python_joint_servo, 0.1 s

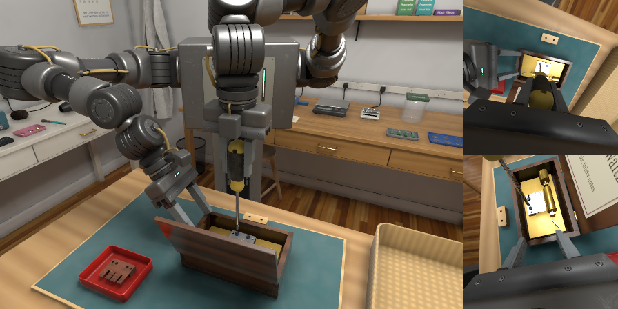R joints 102 36 -106 116 -43 -2 101, 524 -88 82, 22 54 -81, 93 -37 0, 59. L joints 127 -7 -117 74 -70 43 -31, 541 -5 218, 0 0 -100, 35 94 0, 32. Torso joints 680. Camera 1002 -7 488, -88 -2 -47, -1 100 -1
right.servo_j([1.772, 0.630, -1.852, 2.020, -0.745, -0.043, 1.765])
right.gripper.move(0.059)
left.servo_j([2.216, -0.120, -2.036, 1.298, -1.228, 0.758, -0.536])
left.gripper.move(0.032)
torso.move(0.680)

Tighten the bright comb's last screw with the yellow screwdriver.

right.servo_j([1.768, 0.627, -1.855, 2.016, -0.746, -0.045, 1.762])
right.gripper.move(0.060)
left.servo_j([2.209, -0.121, -2.028, 1.291, -1.242, 0.753, -0.013])
left.gripper.move(0.000)
